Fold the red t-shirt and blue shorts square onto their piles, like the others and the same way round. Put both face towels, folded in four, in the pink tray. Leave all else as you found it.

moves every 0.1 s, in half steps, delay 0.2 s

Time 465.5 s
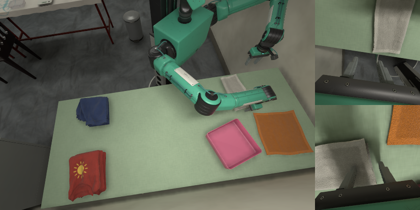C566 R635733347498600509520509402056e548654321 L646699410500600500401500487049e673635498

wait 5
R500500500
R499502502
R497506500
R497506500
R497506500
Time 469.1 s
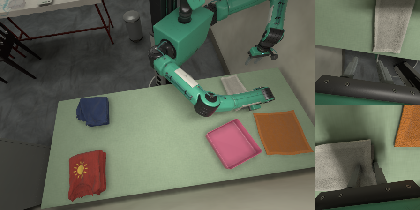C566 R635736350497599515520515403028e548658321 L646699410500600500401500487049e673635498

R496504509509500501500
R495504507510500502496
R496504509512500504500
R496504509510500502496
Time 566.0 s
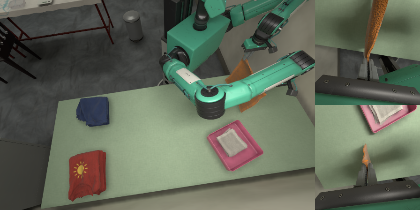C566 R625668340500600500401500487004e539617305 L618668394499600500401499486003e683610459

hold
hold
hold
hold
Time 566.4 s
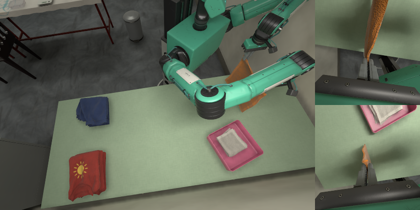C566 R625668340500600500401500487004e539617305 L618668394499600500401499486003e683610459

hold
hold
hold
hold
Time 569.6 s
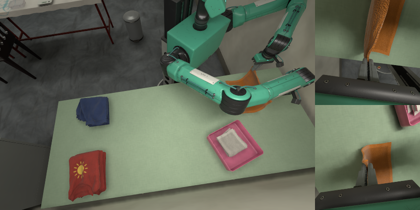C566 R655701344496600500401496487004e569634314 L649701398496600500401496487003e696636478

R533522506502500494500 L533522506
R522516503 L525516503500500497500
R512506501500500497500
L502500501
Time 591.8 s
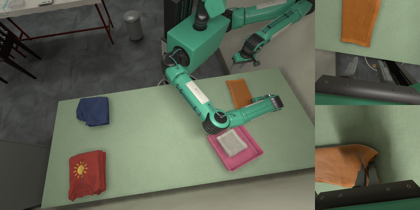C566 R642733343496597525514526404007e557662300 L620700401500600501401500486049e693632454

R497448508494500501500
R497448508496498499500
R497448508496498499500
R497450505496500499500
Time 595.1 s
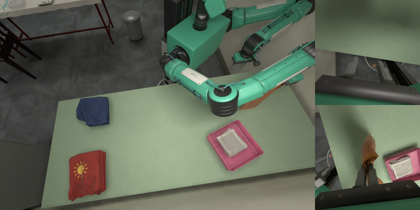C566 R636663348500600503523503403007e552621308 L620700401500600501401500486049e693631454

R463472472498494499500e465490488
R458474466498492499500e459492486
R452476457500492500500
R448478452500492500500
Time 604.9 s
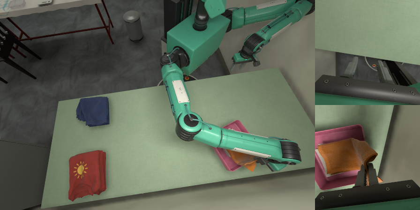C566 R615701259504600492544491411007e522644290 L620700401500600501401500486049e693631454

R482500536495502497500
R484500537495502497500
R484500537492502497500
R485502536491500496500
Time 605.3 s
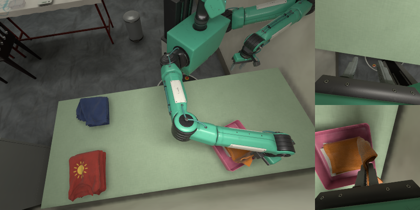C566 R612701266505599489543488411007e517643290 L619700401500600501401500486049e693631454

R483506535489500495500
R483508535489500495500
R484508533489502495500
R485510531489502495500
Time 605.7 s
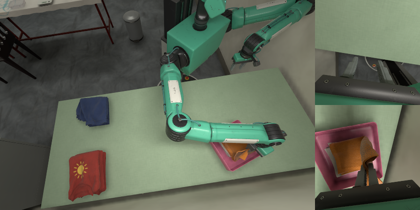C566 R608702273508598483542481412007e511642289 L620700401500600501401500486049e693631454

R485514531489500495500
R485516531489500495500
R485518531489500495500
R487520530491500496500
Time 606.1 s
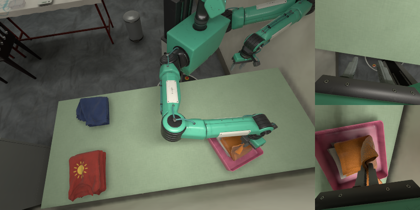C566 R605705279512596475541472413007e506642289 L620700401500600501401500486049e693631454

R486524527491502496500e496504499
R487526525489502495500e496502499
R488526524489500495500
R490528522491500496500
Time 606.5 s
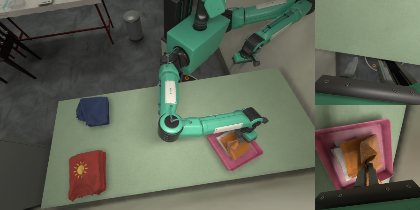C566 R603709285515593468539465415007e503643289 L619700401500600501401500486049e693631454

R491530520491500496500
R491530520491502496500
R494524515492502497500
R495518511
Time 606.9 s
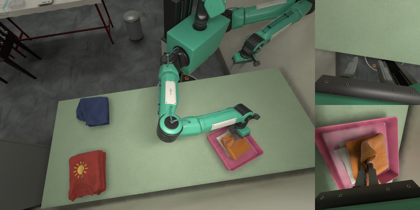C566 R601716289518590461538457418007e503645289 L619700401500600501401500486049e693631454

R498510506498500499500
hold
hold
R499496502
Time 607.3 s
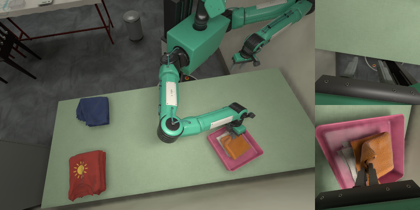C566 R600720292519589458536454419007e503647288 L620700401500600501401500486049e693631454

R499498502
R499504502498500499500
R500510500
R500510500498500499500
hold
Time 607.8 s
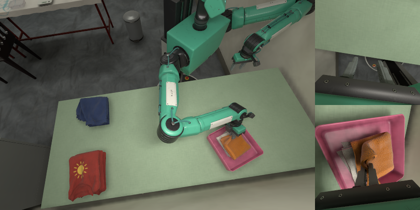C566 R600721292519588457536453419007e503648288 L619700401500600501401500486049e693631454

hold
hold
R499498502500500500528
hold
hold
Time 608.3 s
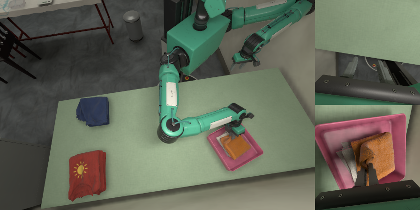C566 R600722292519588457536453420007e503648288 L619700401500600501401500486049e693631454

hold
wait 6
R498490503
R497480508503500502500
R496468509508500503500
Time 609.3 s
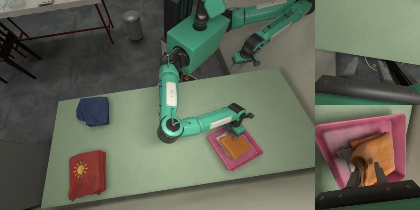C566 R600722291519588457536453419035e503648288 L620700401500600501401500486049e693631454

R496460509509500504500
R496458509513500506500e499478504
R496458509517500507503e501476506
R499456509519500508500
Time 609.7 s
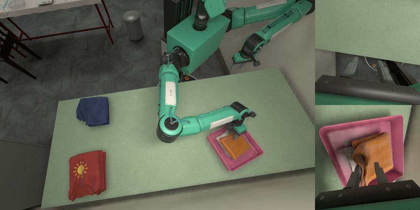C566 R599716293518590461537457418035e502646289 L620700401500600501401500486049e693631454

R497458508519500508503
R497458508517500507500
R497458505517500507503
R497458505514500508500
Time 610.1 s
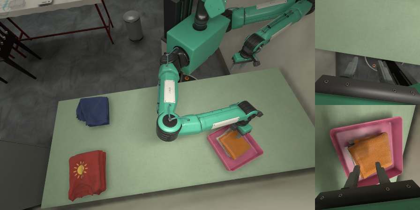C566 R599708294512595473539470413041e502642290 L620700401500600501401500486049e693631454

R498458506514500508504
R498458506514500508500
R498458506515500506500
R498464506511500505500
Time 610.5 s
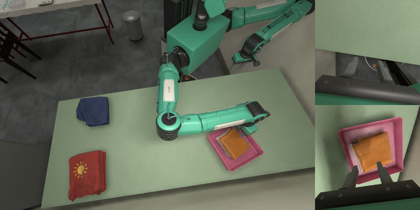C566 R598699295507598484540482410048e502639290 L619700401500600501401500486049e693631454

R498474503509500504500
R499486502
R499494502
hold
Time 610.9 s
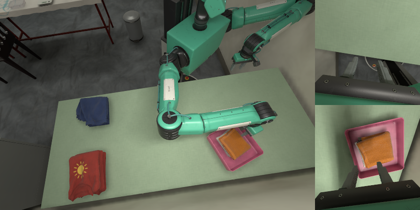C566 R598692296503600493541492409048e503637291 L619700401500600501401500486049e693631454

hold
R490496515500504500505 L499496502500500500504
R479492529500508500511e488490504 L499494502500500500510
R468486546502512501500 L499490502
R460484557503514502507 L499488504497500500507
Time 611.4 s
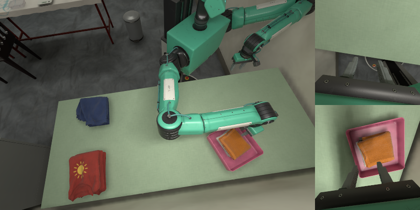C566 R597692297503600494540493409048e503637291 L620699401500600501401500486050e693631454

R456484562503516502500 L500486503
R455484564502516501506 L499486502500500500506
R455482564503518500500e473488508 L499486502
R456482562504518501507e473486508 L499488502500500500507
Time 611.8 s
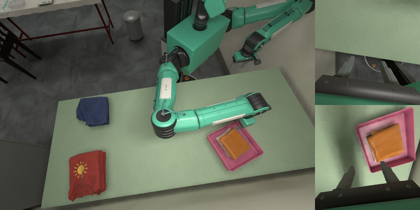C566 R590689307502600495531495405066e497635292 L620697401500600500401500486066e693631456

R455482564503516502500e478488507 L499488502
R454484566503516502506e480490508 L500488503500500500506
R455484564504516501500e479488509 L500486503
R459484562504516501503 L499486502500500500503
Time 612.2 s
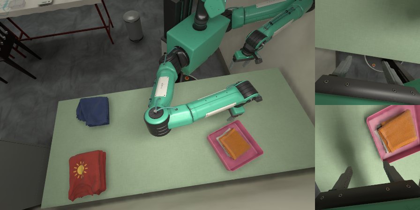C566 R580686320501600497519496402079e491632294 L620695401500600500401500486079e692629456

R466484552503514502500 L499488502
R474490538502510501500
R486494520 L499496502
hold
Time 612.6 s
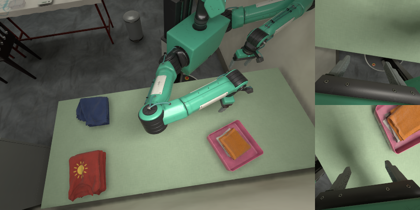C566 R572683333500600499508499400088e487630295 L620692401500600500401500486088e692628457

R499498502502500501500 L499498502
hold
hold
hold
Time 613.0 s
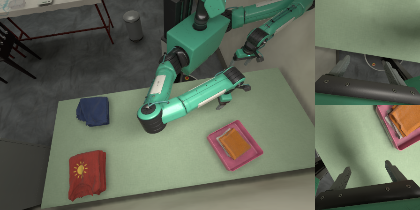C566 R570682335500600499506499400088e486630296 L620692401500600500401500486088e692628457

hold
hold
hold
hold
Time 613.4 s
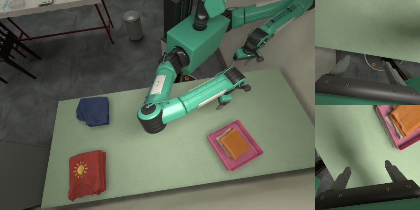C566 R570682335500600500505500400088e486630296 L620692401500600500401500486088e692628457

hold
hold
hold
hold
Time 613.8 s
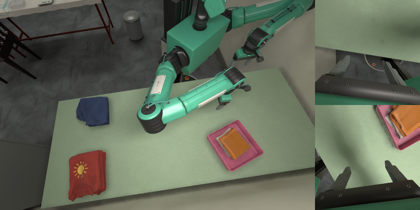C566 R570682335500600500506500400088e486630296 L620692401500600500401500486088e692628457

done
